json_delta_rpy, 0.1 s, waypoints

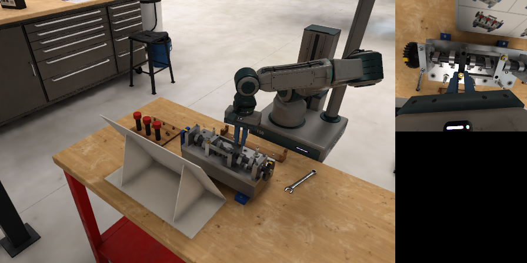R 482 7 174, 0 -1 -100, 23 -97 1, 12. Base. Camera 1189 403 783, -63 -52 -58, -64 77 0

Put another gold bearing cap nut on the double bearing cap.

{"arm": {"position": {"x": -1.5, "y": 1.7, "z": 0.1}, "rotation": {"roll": 0.0, "pitch": -0.3, "yaw": -16.0}, "grip": 0.00}}
